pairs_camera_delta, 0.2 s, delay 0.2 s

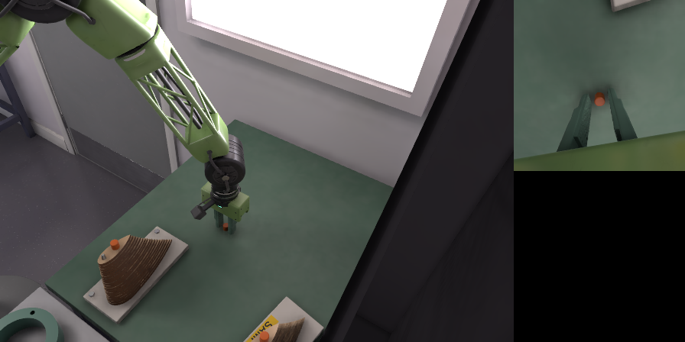R -81 150 1021, -4 71 70, -84 -40 36, 28. Camera 827, 4 -71 -70

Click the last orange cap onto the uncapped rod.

position x=+0 y=+3 z=+3 grip=-20
